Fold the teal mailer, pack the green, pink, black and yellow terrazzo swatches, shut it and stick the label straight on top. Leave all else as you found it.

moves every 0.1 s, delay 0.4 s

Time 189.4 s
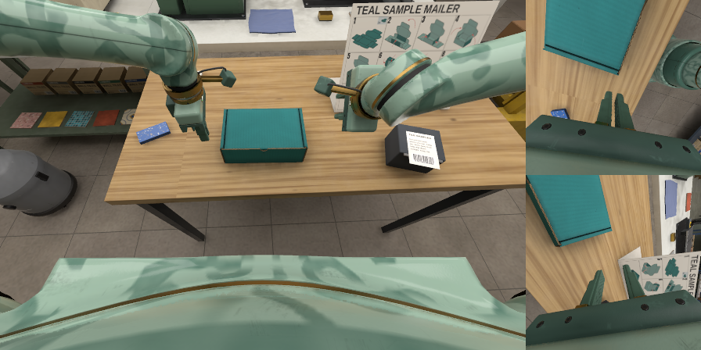C562 R545585341500574567500433574034e609514290 L462601330500600500512500401007e400521300 E500562

hold
hold
B500499499
B496495491
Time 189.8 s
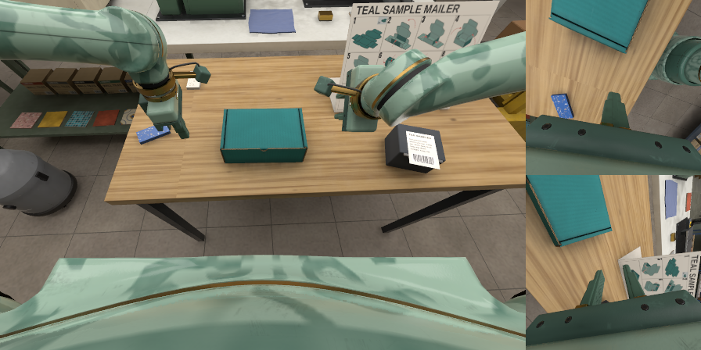C562 R545585341500574567500433574034e609514290 L450598328500600500517500402000e390520293 E500562

B489487476
L503498498500500500500 B482479461
B477473450
B475470444
B475471445
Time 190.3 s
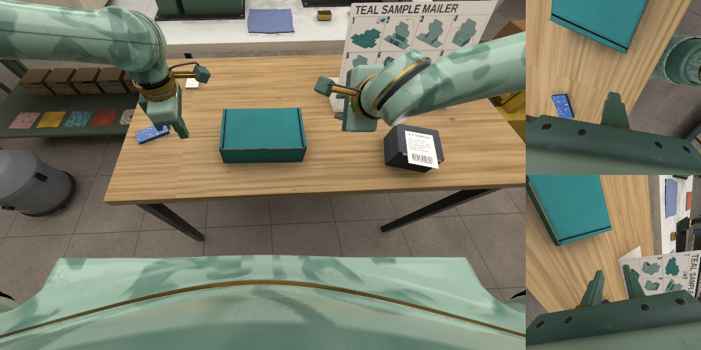C562 R545585341500574567500433574034e610514290 L450598328500600500517500402000e391520293 E500562

B478474451
L498500499 B483480463
B490488479
hold
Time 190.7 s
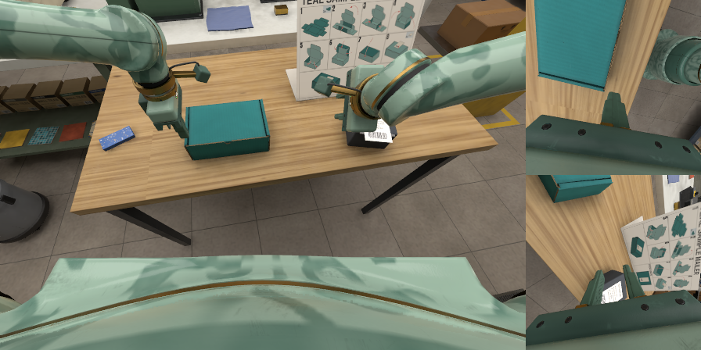C562 R545585341500574567500433574034e608514290 L450598329500600500517500402000e390520293 E500562

hold
hold
hold
hold
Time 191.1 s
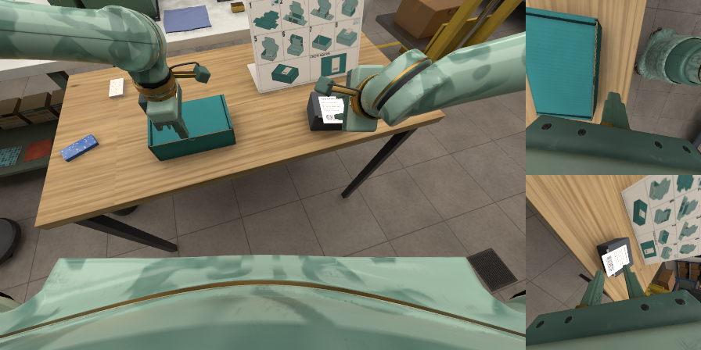C562 R545585341499574567500433574034e608514291 L449598329499600500517500402000e389520294 E500562

hold
hold
hold
hold
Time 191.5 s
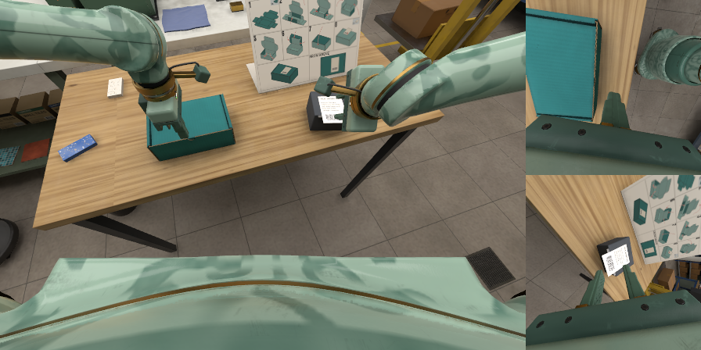C562 R545585341500574567500433574034e609514290 L450598329500600500517500402000e390520293 E500562

R504506500
R508514502500499500500
R514525505e515529494 Le500500499
R518534507500498500500
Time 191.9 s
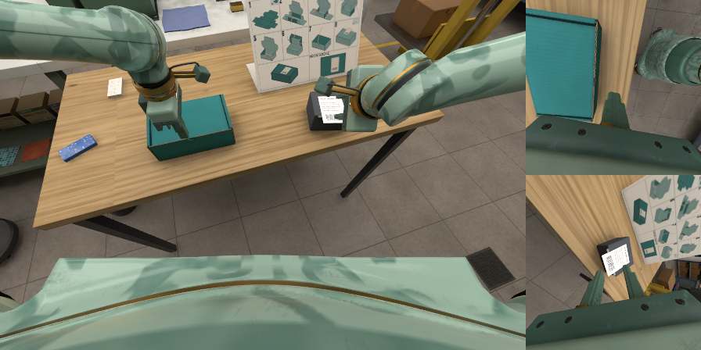C562 R545585341500574567500433574034e609514290 L450598328500600500517500402000e390520293 E500562

R517537508
R512535510
R506532511
R502528511
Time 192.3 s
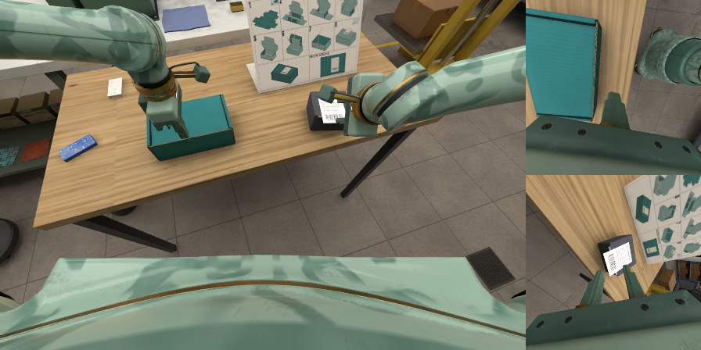C562 R548591342499575567499433575034e612520289 L450598329500600500517500402000e390520293 E500562

R500520508
R499512505
R499505502
hold
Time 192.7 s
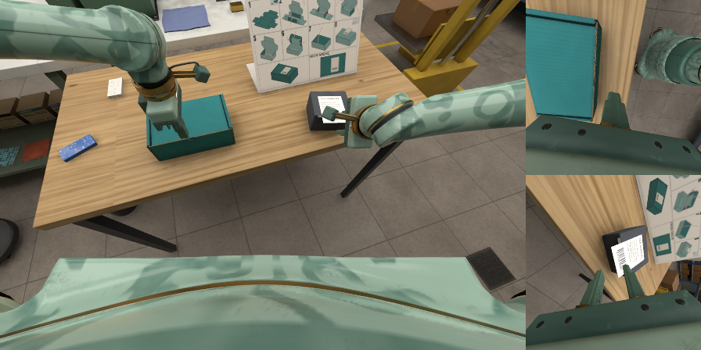C562 R554607347499575567498433575034e614531289 L450598328500600500517500402000e390520293 E500562

hold
R502500503
R503500508
R503500514
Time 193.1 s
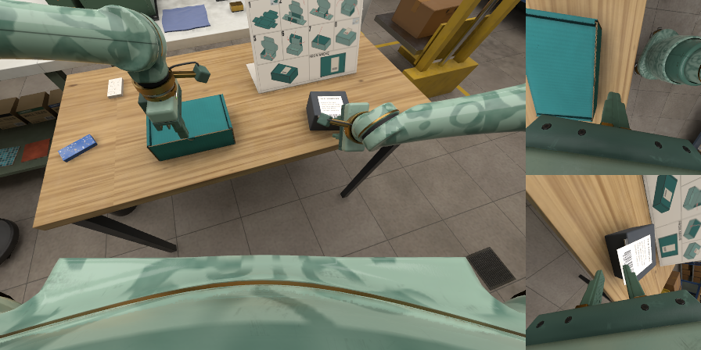C562 R554613349499574567498433574034e612535291 L450598328500600500517500402000e390520293 E500562

R502500517
R501499515
R500499511500500500485
R500497506
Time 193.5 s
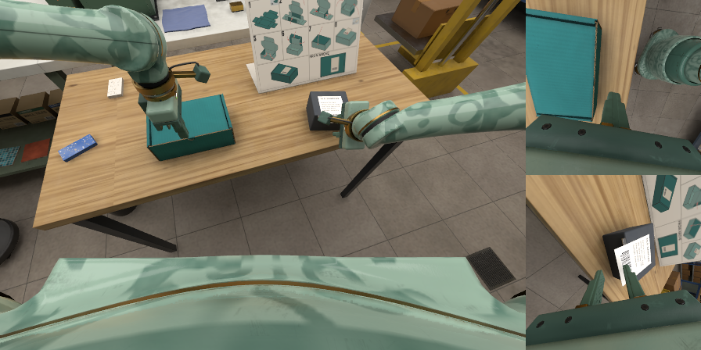C562 R555613352499574567498433574034e612535291 L450598328500600500517500402000e390520293 E500562

R500495502500500500468
R500493500
R500499500
R500504497
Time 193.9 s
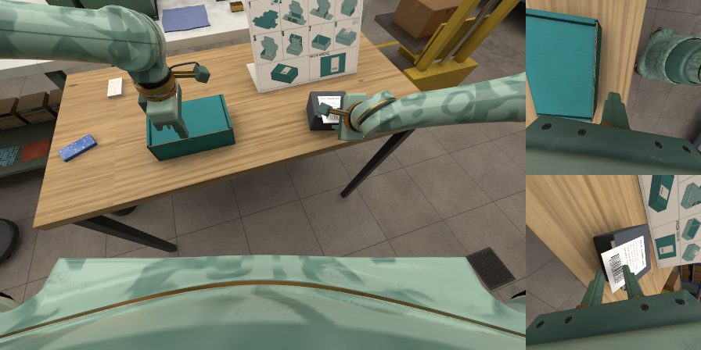C562 R555614358499575567498433575032e610535293 L450598328500600500517500402000e390520293 E500562

hold
hold
hold
hold
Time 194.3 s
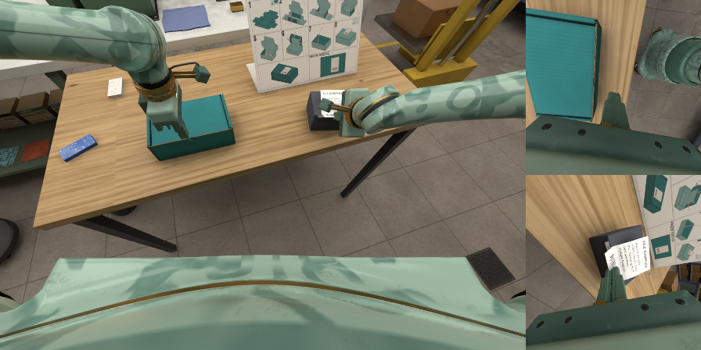C562 R555610359499573568498432573000e610533292 L450598328500600500517500402000e390520293 E500562

hold
R500502495
R500499494
R500491492
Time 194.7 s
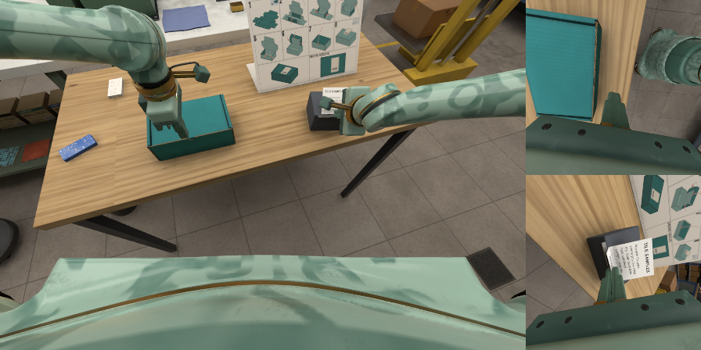C562 R555609359499573568498432573000e611533292 L450598329500600500517500402000e390520293 E500562

R501483491
R501478491
R500476491500500500500
R500473491
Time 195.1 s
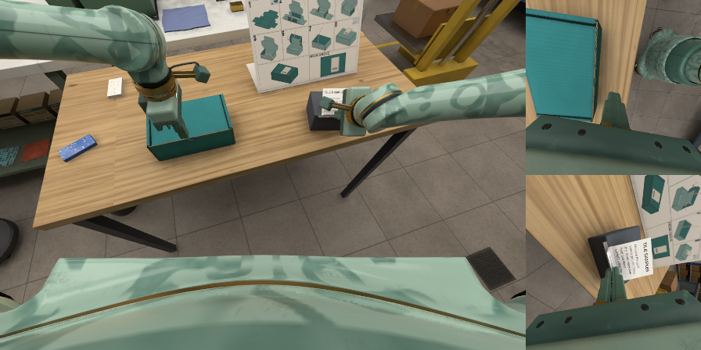C562 R555609357499574567498433574000e611532292 L450598328500600500517500402000e390520293 E500562

R500471490
R498470490
R495471489
R487479483500501500500e495484501
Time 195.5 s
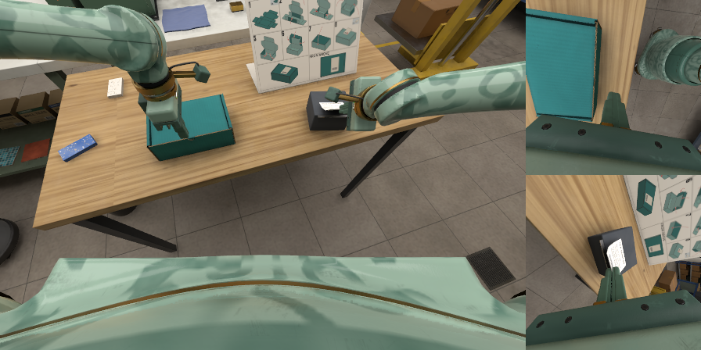C562 R555599354498574567498433574000e614528289 L450598328500600500517500402000e390520293 E500562

R480489478
R480496480500502499500
R485501485
R492501492
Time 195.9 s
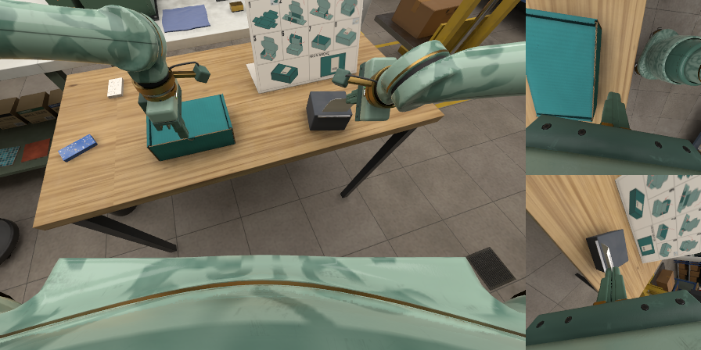C562 R554587350498574567498433574000e616521285 L450598329500600500517500402000e390520293 E500562

hold
R500500499
hold
hold
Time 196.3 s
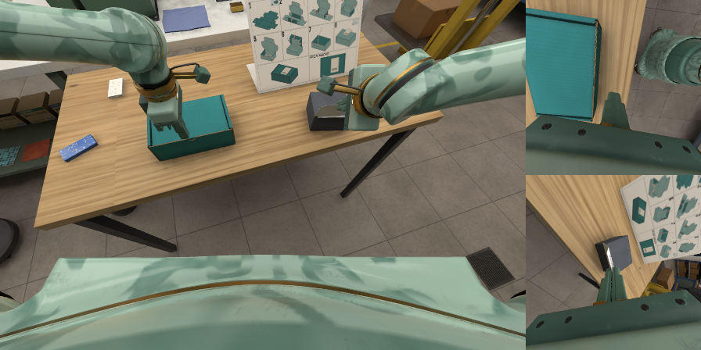C562 R546585342500574567500433574000e611518289 L450599329500600500517500402000e391520293 E500562

hold
B501501502
B505506509
B510513519
